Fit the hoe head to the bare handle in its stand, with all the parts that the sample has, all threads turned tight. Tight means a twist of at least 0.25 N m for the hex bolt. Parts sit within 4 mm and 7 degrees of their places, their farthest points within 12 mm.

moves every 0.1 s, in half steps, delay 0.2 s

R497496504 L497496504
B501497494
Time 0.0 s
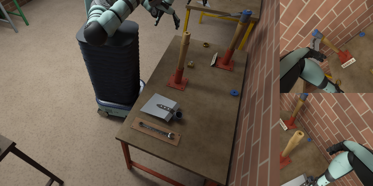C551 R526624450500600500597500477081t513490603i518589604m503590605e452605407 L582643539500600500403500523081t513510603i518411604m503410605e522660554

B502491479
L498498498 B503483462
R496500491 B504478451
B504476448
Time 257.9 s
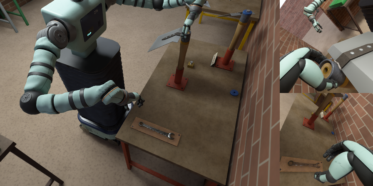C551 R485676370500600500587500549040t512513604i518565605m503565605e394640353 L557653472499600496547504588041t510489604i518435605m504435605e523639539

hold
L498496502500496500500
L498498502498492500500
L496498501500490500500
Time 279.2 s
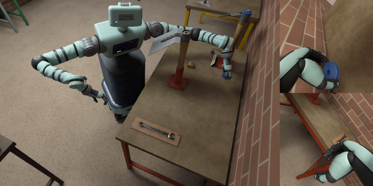C551 R432730417500600501598500481040t512513604i518565605m503565605e345684457 L627717458523597500500500600043t513489605i518434605m503433605e594700545

L446438538
L446438536e497468524
L446440536
L453446534
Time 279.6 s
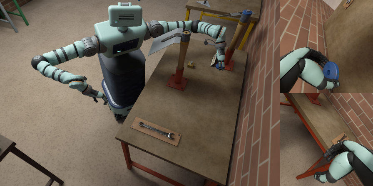C551 R432730417500600501598500481040t512513604i518565605m503565605e345684457 L614703467523597500500500600043t513489605i518434605m503433605e594689557

L460454529
L469464521
L481474515
L490486508
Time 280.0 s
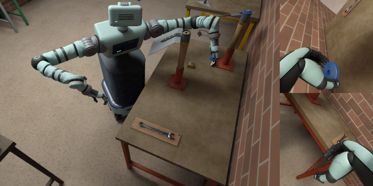C551 R432730417500600501598500481040t512513604i518565605m503565605e345683456 L604693473523597500500500600043t513489605i518434605m503433605e593685560

hold
L497496504
hold
L497494504
R497486504 L497484504e499482504
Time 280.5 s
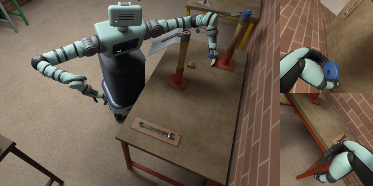C551 R432730417500600501598500481040t512513604i518565605m503565605e345683456 L602691474522597500500500600043t513489605i518434605m503433605e593684561

R497472504498500500500e502470500 L497470506498500500500e494456511
R497460506e504444503 L497458507e492434519
R497452506498500500500e504426503 L497450507e488418518
R495448505e506420503 L497446506e487412516
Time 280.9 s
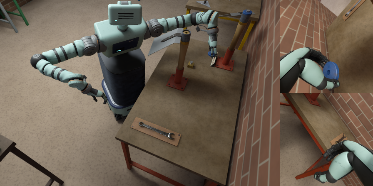C551 R432725417500600500598500481040t512513604i518565605m503565605e345678457 L602686474523597499500501600043t513489605i518434605m503433605e592677563

R495456503e504438501 L498456502e489426512
R496458501e502458500 L498460500498502500500e487422514
R495460503e500474502 L498460502e487418516
R497462504e500486500 L497460504e483410515
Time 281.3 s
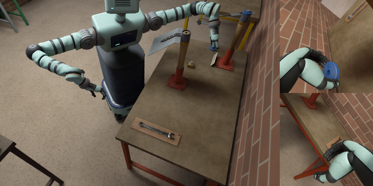C551 R432715417500600499598500481040t512513604i518565605m503565605e346663458 L602675475523597499500501600043t513489605i518434605m503433605e589659567

R497462504e500490500 L499460506e483408513
R497462504e502490500 L501462506500498500500e490428508
R498456502e504482501 L501454506e500458500
R500458502e504480501 L499456506i498515497m502510498e508486491
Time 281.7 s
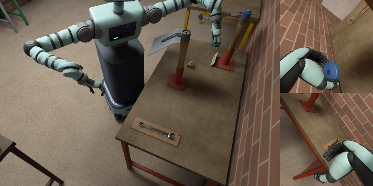C551 R431706418500600499598499481040t512513604i518565605m503565605e346659459 L602667475523597499500502600043t513489605i518434605m503433605e586640570

R500460500e506480501 L500464502e509494487
R500460500e506476501 L498464500e507488487
R498460502e506474501 L498460502e504480489
R497464504e506476501 L498462502e502478490
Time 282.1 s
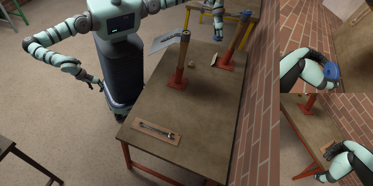C551 R432697417500600499598499481040t512513604i518565605m503565605e347653459 L602658475523597499500501600043t513489605i517434605m504433605e587635569

R498466502500500500500e506478501 L498466502e500480490
R500468500e508478500 L498468500502500500500e500478490
R500474500e508478502 L500474500e500476490
R498486500502500500500e508484502 L500484500e499484494
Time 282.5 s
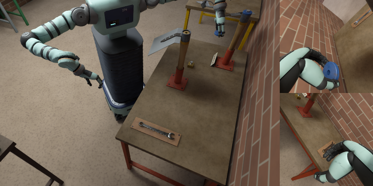C551 R432690417500600500598500481040t512513604i518565605m503565605e347647460 L602651475522597499500501600043t513489605i517434605m504433605e586630567

R498496502e507496497 L498496502e501496494
L500500502e501502494
L500496500
hold
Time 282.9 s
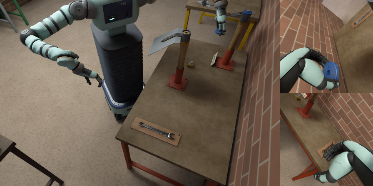C551 R432690418500600501598500481040t512513604i518565605m503565605e348645460 L602650474522597500500500600043t513489605i517434605m504433605e586628567

hold
L483484505500504498500
L465476503500506498500
L447468502500508500500
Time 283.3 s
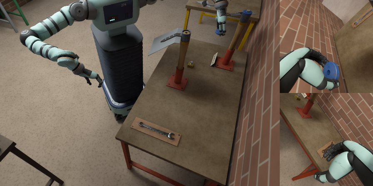C551 R432689417500600501598500481040t512513604i518565605m503565605e348644461 L601649474523597500501500600043t513489605i517434605m504433605e586627567

L435464501500510500500
L427464500500512498500
L422466501500512498500
L420474501500512500500
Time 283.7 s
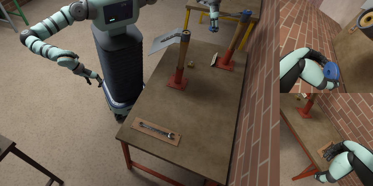C551 R432689417500600501598500481040t512513604i518565605m503565605e348644460 L590644474524597499507500600043t513489605i517434605m504433605e586625567

L420480501500512500500
L420488501500512500500
L420496501500510500500
L429500500500508500500
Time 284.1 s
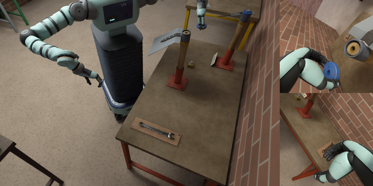C551 R432689417500600501598500481040t512513604i518565605m503565605e348644460 L570639473525597497517499599043t513489605i517434605m504433605e586623562

L442502503500506500500
L457500502500506502500
L471500502
L485498503500502500500
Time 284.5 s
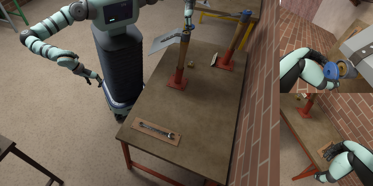C551 R431689417500600501598500481040t512513604i518565605m503565605e348644460 L557640473525597495522499597043t513489605i517434605m504433605e586623557

hold
hold
hold
hold
L502502500
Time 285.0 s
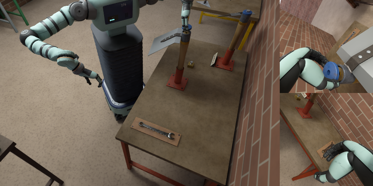C551 R432689417500600501598500481040t512513604i518565605m503565605e348644460 L555641473525597495523499597043t513489605i517434605m504433605e586623557

L502510500
L502512500
L502512500498500502500
L500510502m500509498
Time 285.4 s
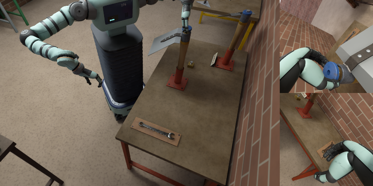C551 R432689417500600501598500481040t512513604i518565605m503565605e348644460 L556643472525597495523499597043t513489605i517434605m504433605e586624557

L500508502500500500500
L500506502
L500504502
L499500504
